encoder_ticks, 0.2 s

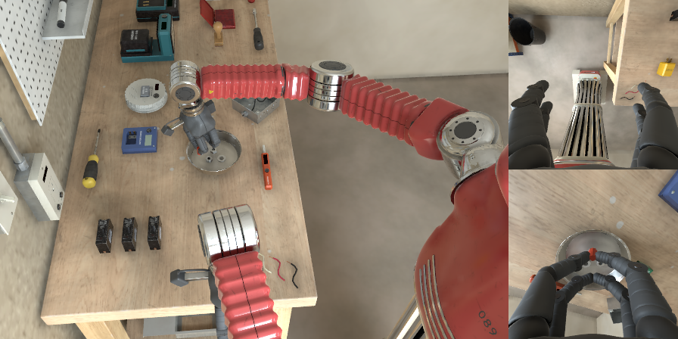R joints 61 57 -50 65 -115 101 -119, 521 -560 79, -12 -7 -99, 51 -86 0, 4, tips 19 -10 145, 18 10 144, -18 5 143, -18 -5 143. L joints 98 10 -84 88 -84 98 -11, 470 -39 249, 0 0 -100, 0 -100 0, 126, tips 18 74 147, 18 -74 147, -18 -74 147, -18 74 147. Torso joints 506. Camera 467 302 1055, -6 -62 -78, -100 8 1
2737,2691,1475,2787,745,3201,691,4,19,-10,145,18,10,144,-18,5,143,-18,-5,143,3166,2159,1098,3050,1098,3161,1924,126,18,74,147,18,-74,147,-18,-74,147,-18,74,147,506

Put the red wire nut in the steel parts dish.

2737,2692,1476,2790,746,3201,692,0,19,5,137,18,-13,132,-18,-12,133,-18,12,133,3166,2159,1098,3050,1098,3161,1924,126,18,74,147,18,-74,147,-18,-74,147,-18,74,147,506
